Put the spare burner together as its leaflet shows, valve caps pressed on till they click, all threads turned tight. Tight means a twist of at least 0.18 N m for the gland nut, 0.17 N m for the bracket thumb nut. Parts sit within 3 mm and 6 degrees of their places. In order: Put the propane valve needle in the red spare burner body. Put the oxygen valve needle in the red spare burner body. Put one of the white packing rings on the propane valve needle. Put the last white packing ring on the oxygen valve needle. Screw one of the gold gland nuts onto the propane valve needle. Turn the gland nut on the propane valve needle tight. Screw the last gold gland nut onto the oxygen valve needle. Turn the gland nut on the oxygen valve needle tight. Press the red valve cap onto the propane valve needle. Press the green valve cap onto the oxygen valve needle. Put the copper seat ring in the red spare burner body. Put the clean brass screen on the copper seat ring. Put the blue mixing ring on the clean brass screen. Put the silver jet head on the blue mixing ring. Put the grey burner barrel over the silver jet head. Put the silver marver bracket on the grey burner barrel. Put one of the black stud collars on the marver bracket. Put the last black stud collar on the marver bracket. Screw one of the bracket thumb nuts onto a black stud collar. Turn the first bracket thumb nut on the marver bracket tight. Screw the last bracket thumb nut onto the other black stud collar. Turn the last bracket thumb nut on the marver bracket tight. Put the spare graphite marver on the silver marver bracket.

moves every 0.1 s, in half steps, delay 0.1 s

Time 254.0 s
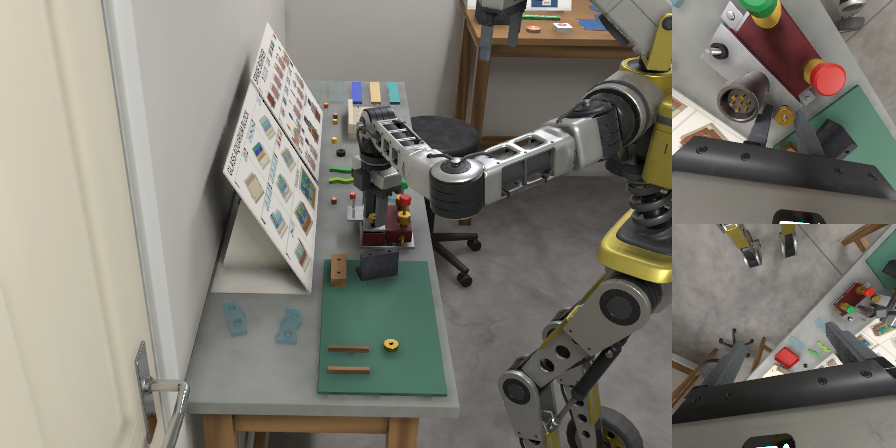C531 R586634644500600500438500421110e642592688 L521707592500600500569500428031e550651526

L500500500500392500500e500498500
L500500500500398500500
L500500500500436500500
L500500500500476500500
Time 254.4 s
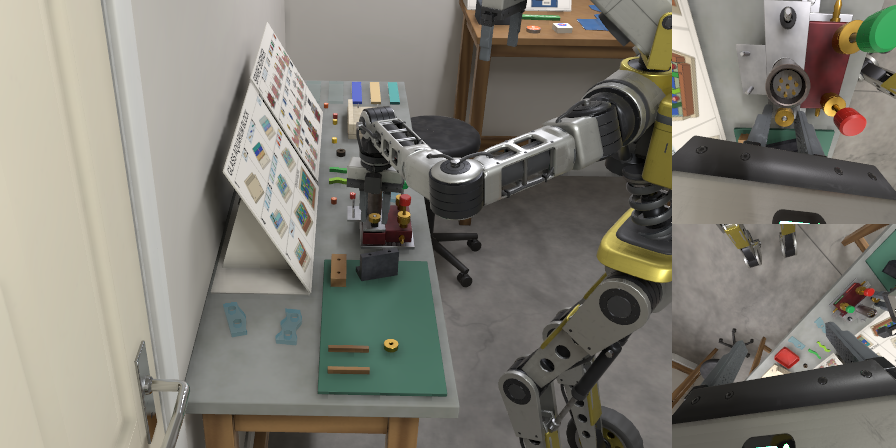C531 R586634644500600500438500421110e642592688 L521707591500600500600500494031e550651526

hold
L500500500500500500468
hold
hold
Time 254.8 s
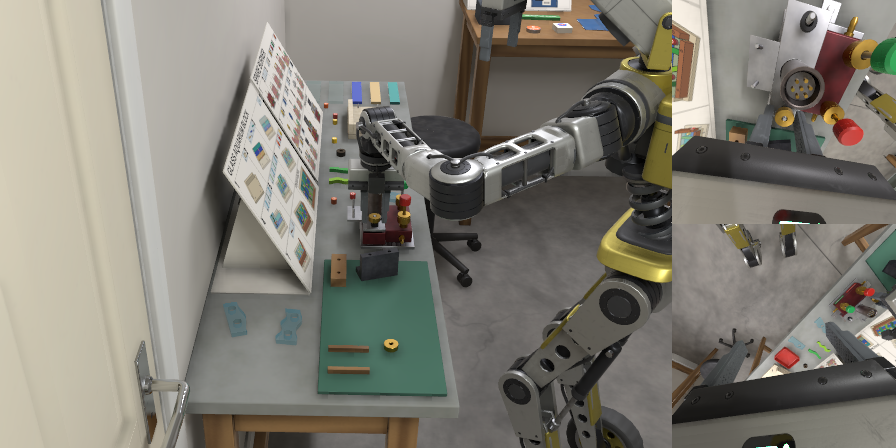C531 R586634644500600500438500421110e642592688 L521707592500600500600500499022e550651526

hold
L498500501500508500500
L498500501500544500500
L498500501501584502500
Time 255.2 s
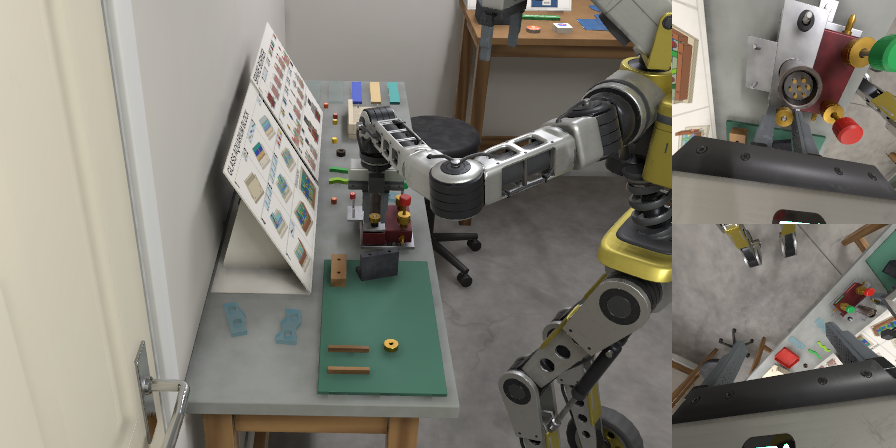C531 R586634644500600500438500421110e642592688 L521707592500600500599500486022e550651526

L498500501500602500500
L498500501500606500500
L498500501502606499500e499490498
L498500501502608499500
